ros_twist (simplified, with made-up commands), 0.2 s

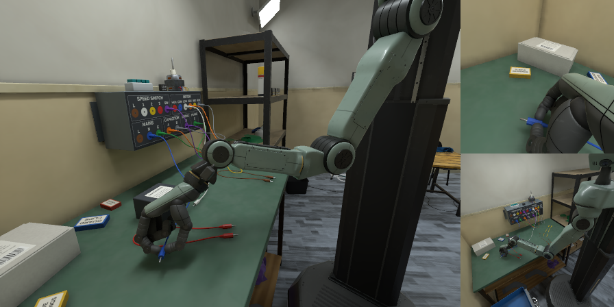R 704 -288 833, 33 30 -90, 68 -73 0, 0, tips 22 42 128, 25 67 131, 8 54 77, -13 50 69. Base. Camera 868 90 1173, -69 -67 -28, -69 73 -3

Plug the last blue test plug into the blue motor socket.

twist: {linear: {x: -0.132, y: 0.000, z: 0.172}, angular: {x: -0.05, y: 0.04, z: -0.27}}
gripper: {position: 0.000}
thumb: {thumb_x: 0.001, thumb_y: 0.010, thumb_z: -0.006}
index: {index_x: 0.002, index_y: -0.007, index_z: -0.006}
middle: {middle_x: 0.000, middle_y: 0.000, middle_z: 0.000}
ring: {ring_x: 0.000, ring_y: 0.002, ring_z: -0.005}
cmd_vel: {linear: {x: 0.000, y: 0.000}, angular: {z: 0.00}}
